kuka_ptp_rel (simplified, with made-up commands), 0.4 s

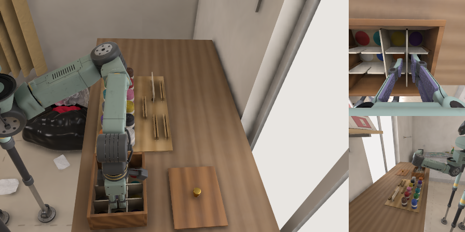R joints -27 107 82 117 71 89 -92, 572 -239 73, 0 -1 -100, 1 -100 1, 20. Torso joints 580. Base. Camera 627 -675 887, 13 68 -72, 99 -10 8

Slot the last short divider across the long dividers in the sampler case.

PTP_REL {A1 -4.36, A2 2.41, A3 -6.12, A4 -1.74, A5 -4.86, A6 4.55, A7 5.32}
